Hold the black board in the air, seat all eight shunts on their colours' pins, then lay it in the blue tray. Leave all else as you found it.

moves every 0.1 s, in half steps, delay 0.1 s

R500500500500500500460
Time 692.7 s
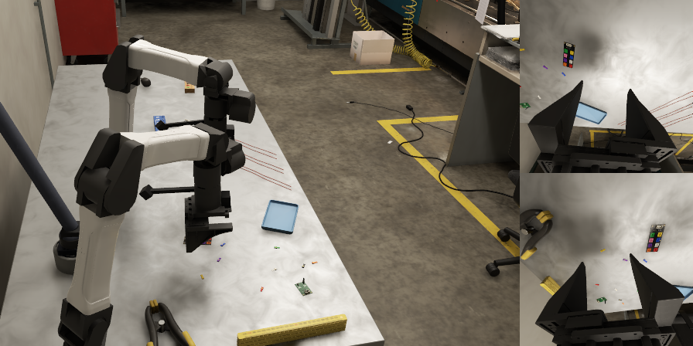C531 R469689486498600499487500599075 L468677544499600499489501599075

R529506496502480501460 L495492529
R569516492505448503464 L486482569501500503500
R611526484508418502500 L482480576
R634532473507400499500 L484486546
R640536467507392499500
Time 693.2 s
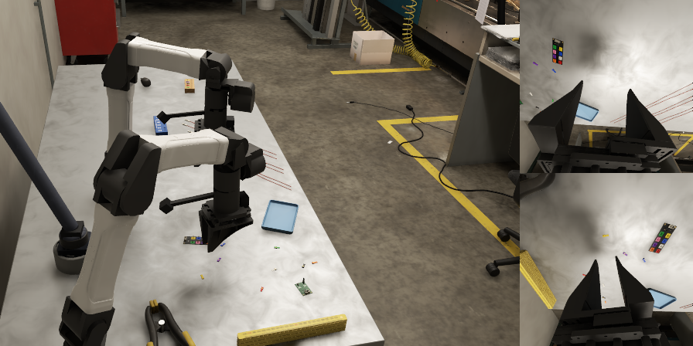C531 R483692484497600501449498586030 L467675554499600499488501599075

R633538466507396499500
R611544466505410498500
R578552470502434501500
R544564479501460503500
R522574491
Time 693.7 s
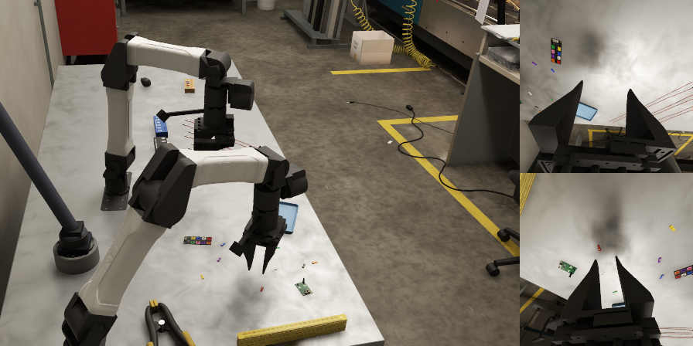C531 R509702475498600502404497528030 L467674555499600499488501599075

R506562496
R499540497501498503500
hold
hold
R497514496500500504500
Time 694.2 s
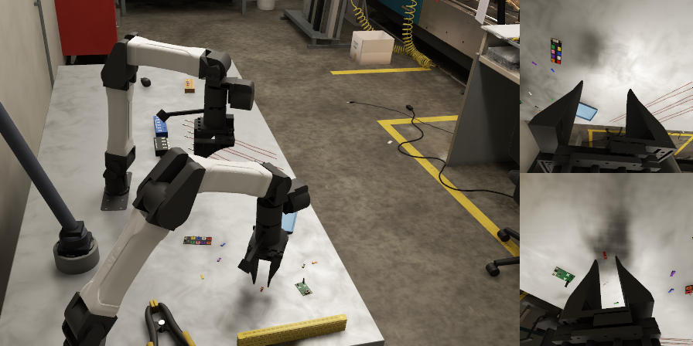C531 R511709475499600503403498524030 L467674555499600499488501599075

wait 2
R500516496501500503490 L494498499500502500500
R503522495502500501500 L498498495498502499500
R501532494 L497498496
R498536495503500504500
R497528496
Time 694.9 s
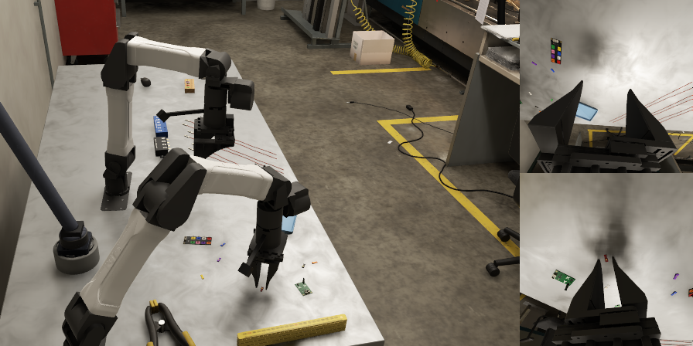C531 R511712474499600503403498525020 L467675554499600499489501599075

R499522497500500504500
hold
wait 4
R500522496500500504486
hold
hold
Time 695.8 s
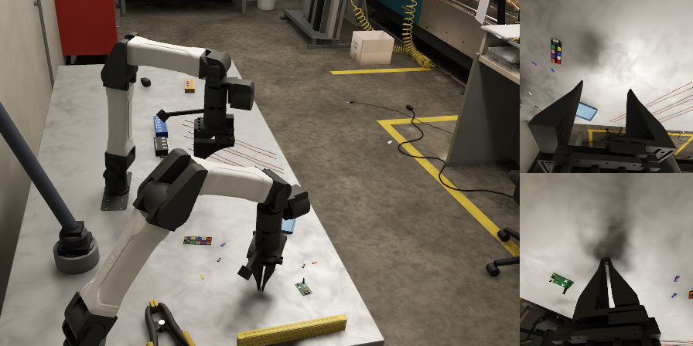C531 R511713474498600504403497525004 L467674554499600499489501599075

R502522496499500502497
hold
hold
R500522496501500503505
hold
hold
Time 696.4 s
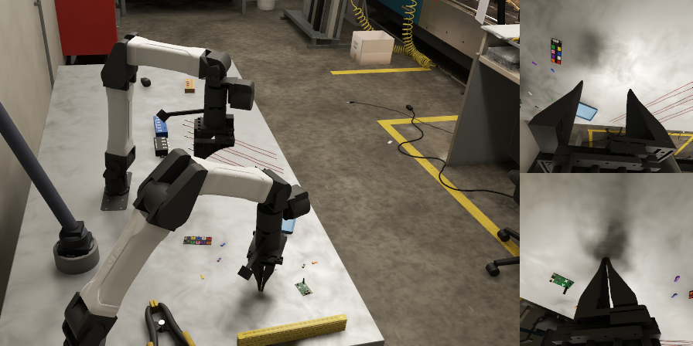C531 R511713474498600504403497525004 L467674554499600499489501599075

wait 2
R502482496500500500500
R502450501499498497500
R501442512500492496500
R501454525504480493500
R486474551505454494500
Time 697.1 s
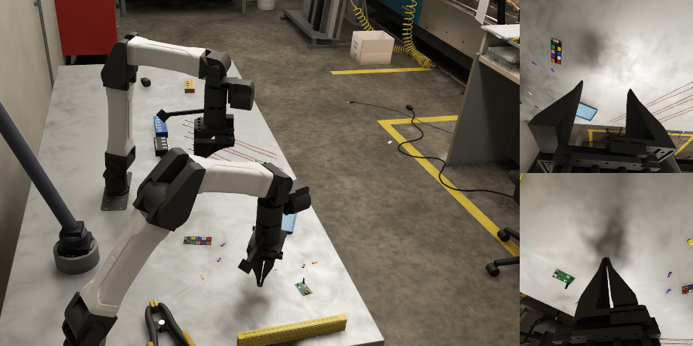C531 R510708475497600502403496522004 L467674554499600499489501599075

R472488573504430496500
R462490595504410496500
R459490605504398496500
R458492606504396497500
R459498596502402501500
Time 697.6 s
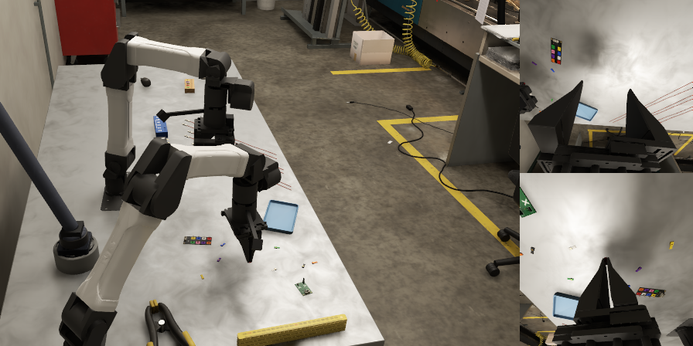C531 R502706495498600504410500456004 L467674554499600499489501599075

R462508575499422502500
R469512554498444504500
R478522531498468504500
R488528514498486504500
R493536505
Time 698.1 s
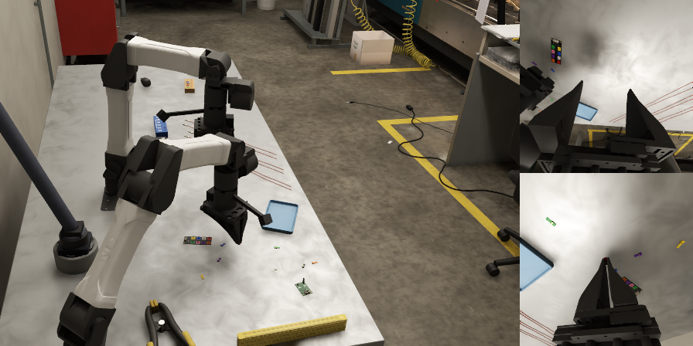C531 R496707509496600503442501418004 L467674554499600499489501599075

R493542501
R494546499
R493544501
R493534501
hold
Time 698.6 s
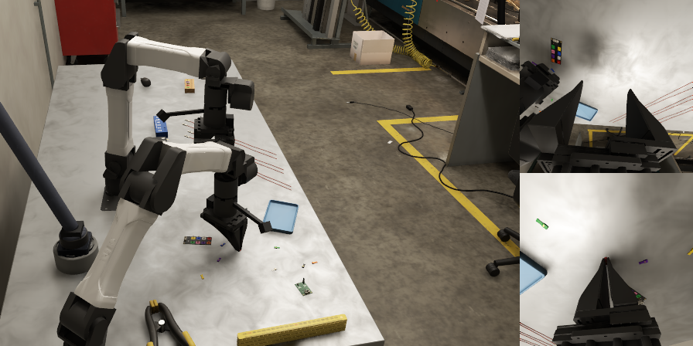C531 R496713509496600503442500418004 L467674554499600499489501599075

hold
hold
hold
R493522501499498502510
hold
R489524495
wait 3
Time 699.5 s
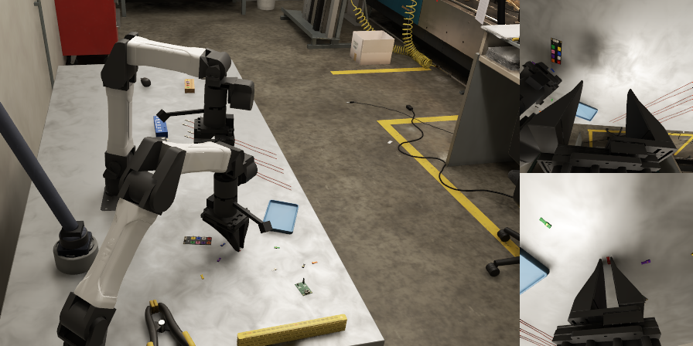C531 R497712510498600505443502418014 L467674554499600499489501599075

R502484492496500498500
R513446491500500491500
R511406496
R510382503504500491500 L498496504498498499500
R513404506510506489500 L496490534497482496500
R521448499513518488500 L496484567497466492500
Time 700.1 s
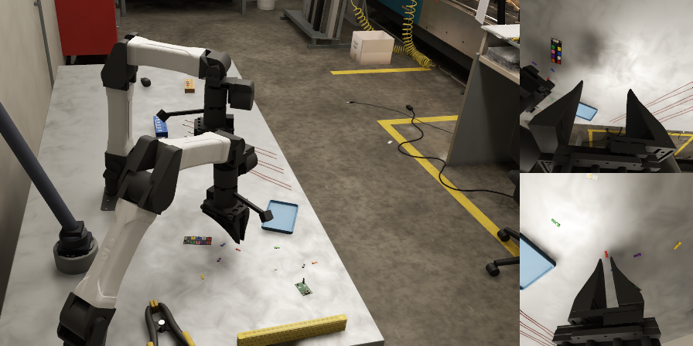C531 R498702508499600502443501418014 L467674555499600499488501599075

R530484497512534490500 L497474590498456486500
R546500494510552489500 L501470583499460484500
R560502487513570488500 L501478552499474488500
R572506487514584489500
R579512486518596491500
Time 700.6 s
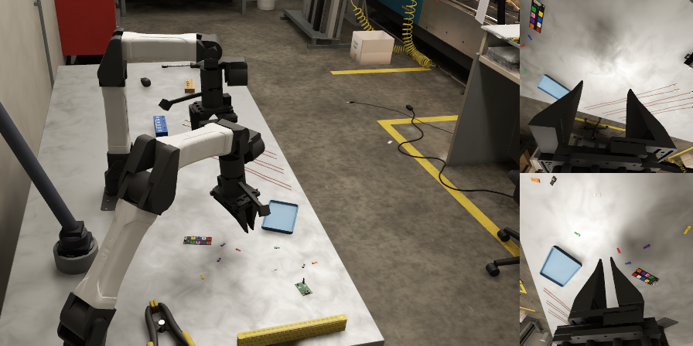C531 R505696507509599510420513442014 L467671572506600500461503592075

R582514483520604492500
R578510474523608494500
R575508466526612493500
R570518463527610496500
R567528469527604496500
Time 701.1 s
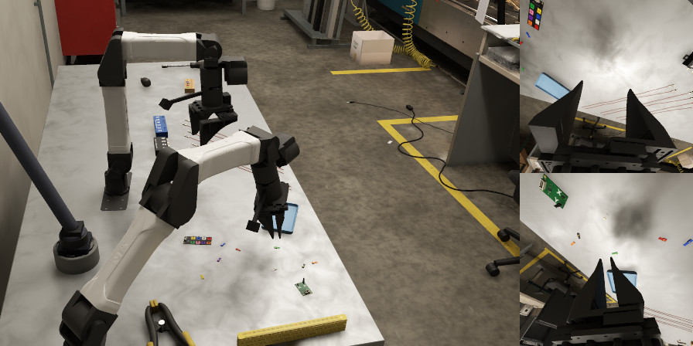C531 R523697501527596513409521537014 L467671573506600500460503592075

R568528476530596495500
R571522484531588491500
R570514490529574487500
R564510494526560488500
R550500498521540488500
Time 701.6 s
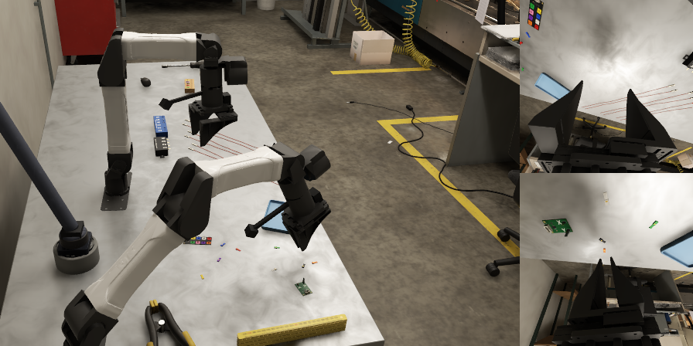C531 R537700497540591512455508589014 L467671573506600500460503592075

R536494500517524488500
R519506498509512491500
R510516494
R508526493499504497500
R509528496498504499500
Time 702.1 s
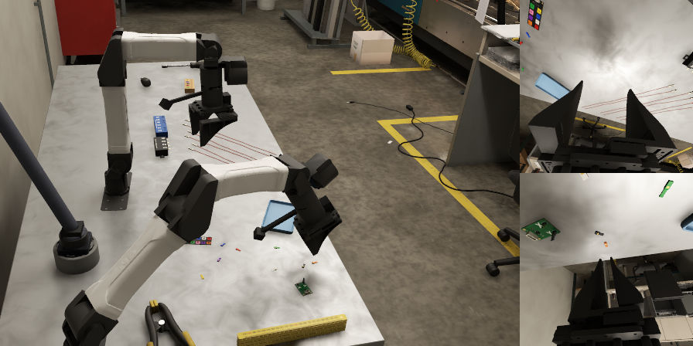C531 R543705498547587514472499596014 L467671573506600500460503592075

R511522496
hold
hold
R501524489
hold
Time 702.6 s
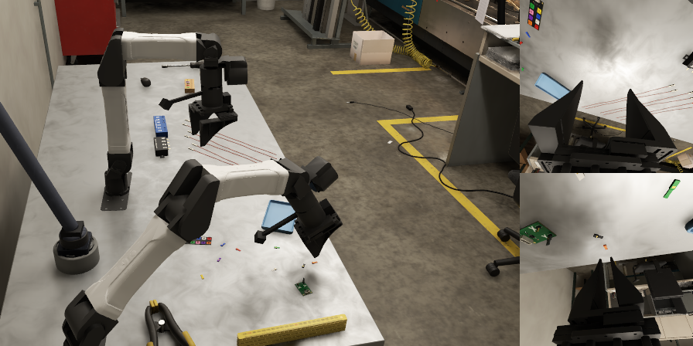C531 R544706498549586515472499596014 L467671573506600500460503592075

hold
hold
R500510500499498502506 L502494496497500496500
R498504508502492501500 L502498496498500499500
R504512502503492499500
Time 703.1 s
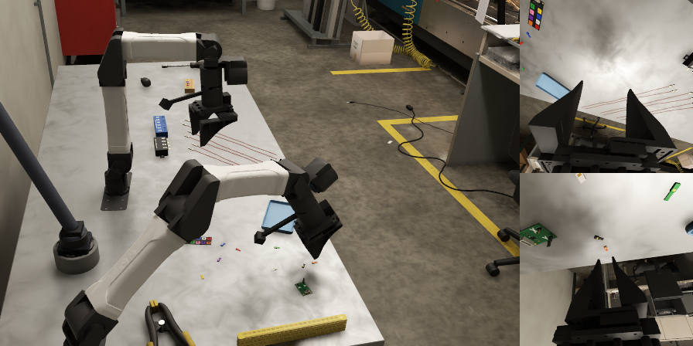C531 R544706499548586516470499595020 L467671572506600499460503592075

R509524496503494499500
R504526496503494499500
R504518497
R503510499
hold
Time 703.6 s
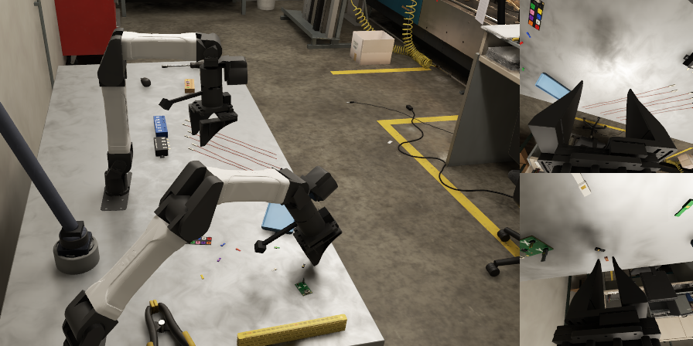C531 R544712499547586518467498594020 L467671572506600499460503592075

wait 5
R504492500499498502500
R505490503496496503500
R507490504497498501500
hold
hold
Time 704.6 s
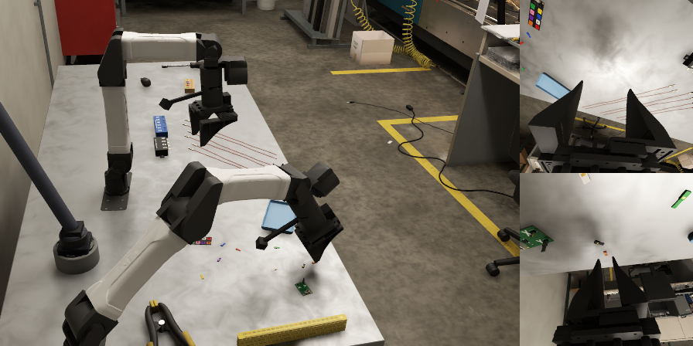C531 R545708499547586518466499594020 L467671572506600499460503592075

hold
R500508500499500502500
R502502501501500498500
R503510499
R502516496
R498512499
hold
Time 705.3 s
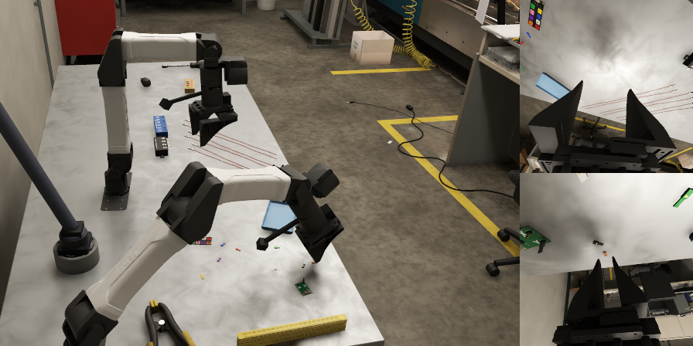C531 R545710499548586518467499594020 L467671572506600499460503592075

hold
hold
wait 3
R502478501
R500462500
R496466498
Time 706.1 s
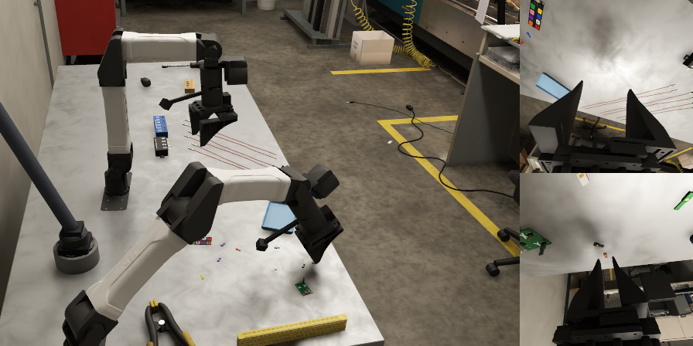C531 R545709499547586518466499594020 L467671572506600499460503592075

R490482497500502496500
R490486497
hold
hold
hold
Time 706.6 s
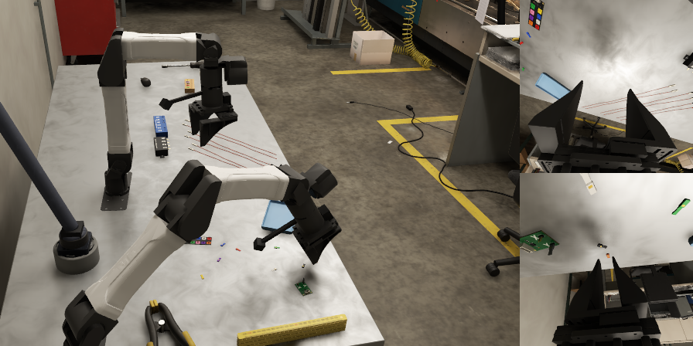C531 R543709498547587517467500594020 L467671572506600499460503592075

R498490508504500496500
R497498510
R497498510
R499488511504500497500
hold
hold
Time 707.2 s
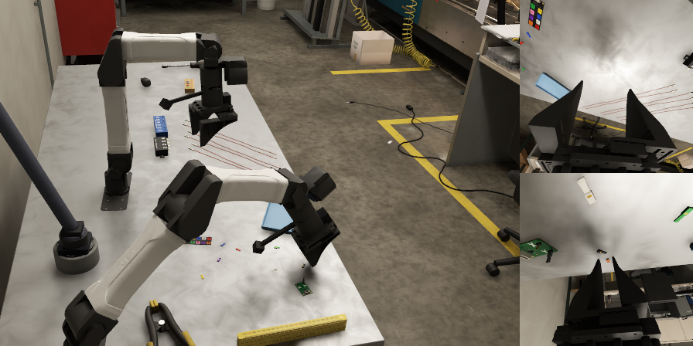C531 R543712498547587517467499594020 L467671572506600499460503592075

hold
hold
hold
R499502502502500501500
R499518497498500504500
R497520501497500505500
R497520501
hold
L501498498
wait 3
R503490504502500501500
R510464507504502497500
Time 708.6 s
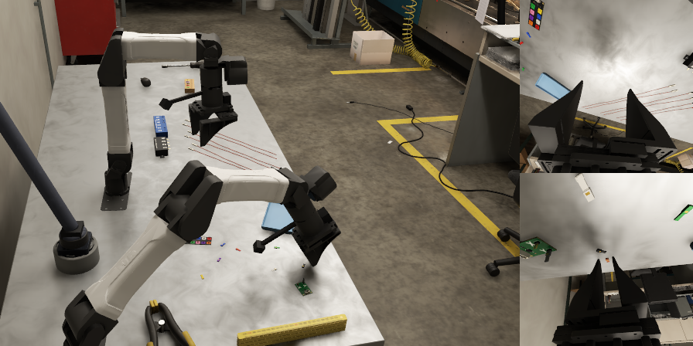C531 R543712498547587517467499594020 L467671572506600499460503592075

R507468508
R503486504
hold
R503502499502502501500
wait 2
R499504502502500501497
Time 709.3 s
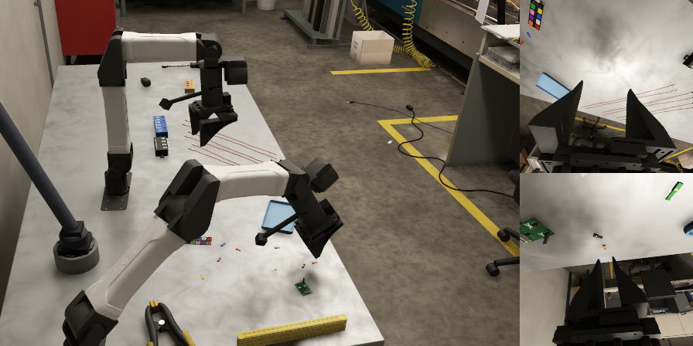C531 R545706499548586518467499595020 L467671572506600499460503592075

R499504502502500501496
hold
R500504500502502501497
hold
R499504502502500501497
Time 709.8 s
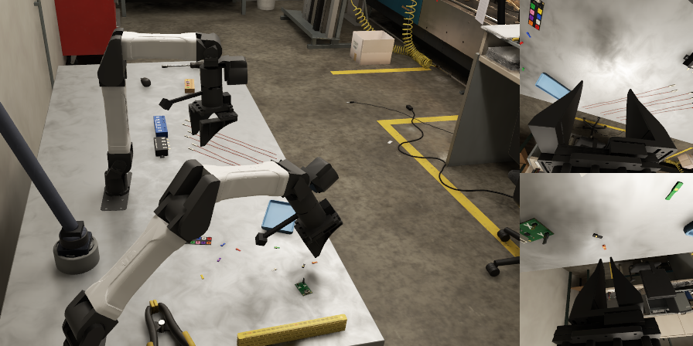C531 R545706499549586518468499595013 L467671572506600499460503592075

hold
R500504500500500500497
hold
R501504498502502501497
hold
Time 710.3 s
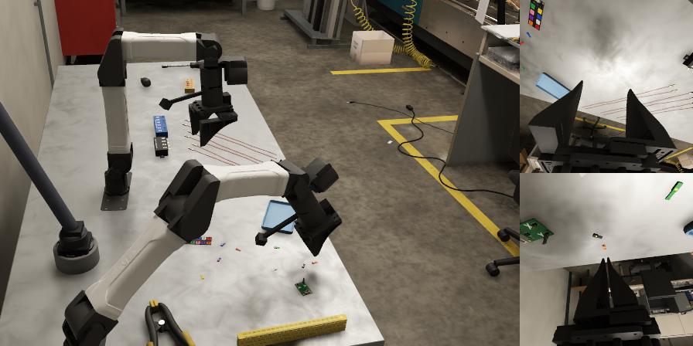C531 R545706499549586518468498595000 L467671572506600499460503592075

hold
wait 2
R499502502500500500520
hold
R503502499
hold
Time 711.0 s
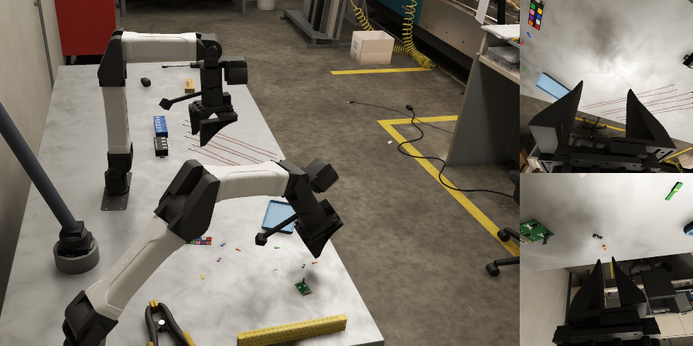C531 R544706499548586518467499595020 L467671572506600499460503592075

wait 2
R500478500
R500458500501500503500
R500474500509506509500
R503506499518512518500
R501528498533526532500
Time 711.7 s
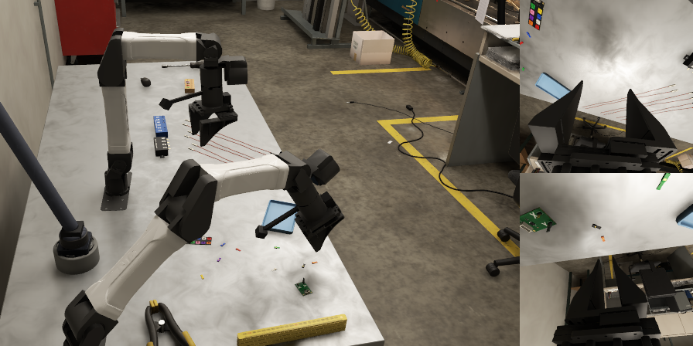C531 R545700499547586519469496595020 L467671572506600499460503592075

R502526501548538542500
R500524504557546551500
R499524506560548555500
R497526505552544553500
R496524503544536546500
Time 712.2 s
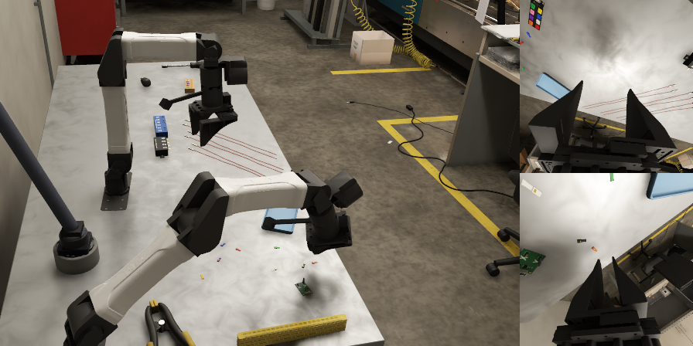C531 R545703501528586543505454588020 L467671572506600499460503592075

R499520502526522529500
R498518499513510515500
hold
hold
hold
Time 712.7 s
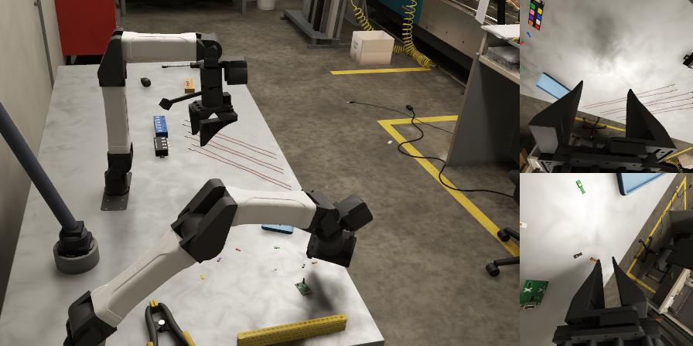C531 R544705501519580557530440574020 L467671572506600499460503592075

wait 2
R500524500498500504480
R499536502497500505500
R504544502
R505542503497500501500
R508538502
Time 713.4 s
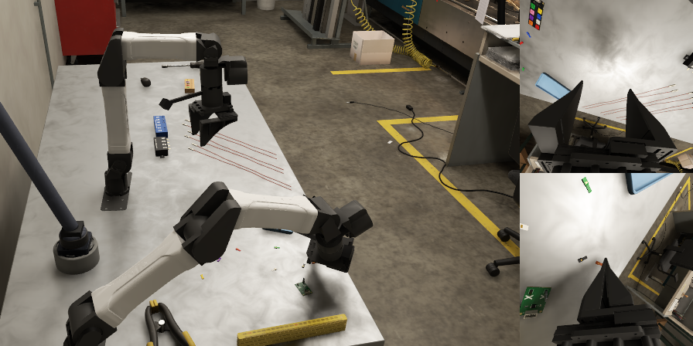C531 R544711502517581556531442575000 L467671572506600499460503592075

R506534501
R502530501
R498528499
hold
hold
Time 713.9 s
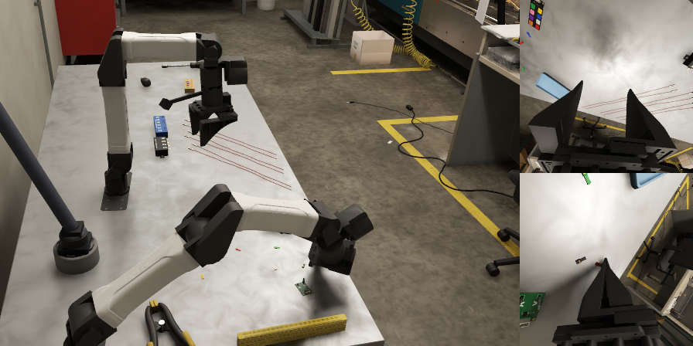C531 R546712502519580556530441575000 L467671572506600499460503592075

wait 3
R502512496498500499500
R506500496499502497500
R503500499
R500502496
R498504481497500496500
R495506462
R484508443490498502500
R475510429485500508500
